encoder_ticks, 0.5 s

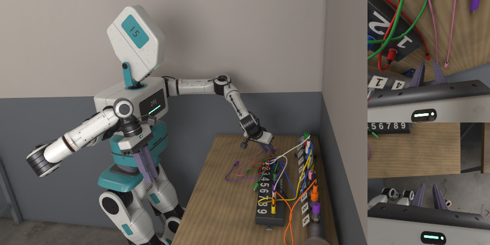R joints 149 88 -117 131 -77 102 -136, 335 -361 1049, 25 0 -97, 0 -100 0, 27. L joints 90 23 -110 76 64 -92 -53, 586 282 848, 21 57 -80, -94 33 0, 27. Torso joints 336. Base. Camera 942 -1180 1659, -45 81 -39, 89 44 -11
3740,3052,715,3542,1168,3209,503,27,3070,2311,796,2910,2777,1002,1448,27,336,0,0,2048

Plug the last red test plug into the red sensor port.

3735,3059,710,3549,1158,3203,502,27,3030,2301,778,2888,2750,1044,1454,27,342,0,0,2048
